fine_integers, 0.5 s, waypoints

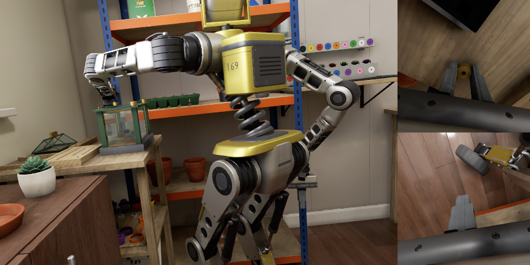R -24 -270 528, -8 11 -99, 64 77 3, 0. L 583 236 842, 0 0 -100, 26 97 0, 22. Base. Camera -625 618 1033, 81 -57 -17, -59 -80 -10
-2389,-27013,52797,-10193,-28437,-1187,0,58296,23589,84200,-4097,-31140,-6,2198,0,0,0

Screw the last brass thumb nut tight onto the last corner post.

-2378,-27009,52813,-10192,-28431,-1184,27,58296,23624,90385,-4068,-31120,-43,1053,0,5,-1
